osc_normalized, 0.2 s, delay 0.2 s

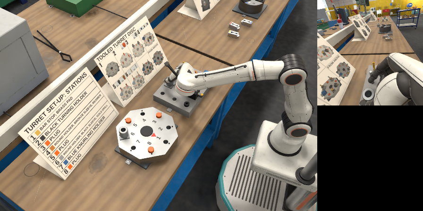R 702 -15 114, 63 -20 -75, -30 -95 0, 33, tips 21 29 177, 22 104 179, 9 62 105, -14 57 94, -30 55 84. Base. Camera 329 1000 1223, 25 -57 -78, -92 -40 -1

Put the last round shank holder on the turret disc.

[-0.001, 0.002, -0.062, 0.000, 0.000, 0.000, 0.52, 0.000, 0.000, 0.000, 0.000, 0.000, 0.000, 0.000, 0.000, 0.000, 0.000, 0.000, 0.000, 0.000, 0.000, 0.000, 0.000, 0.000, 0.000]
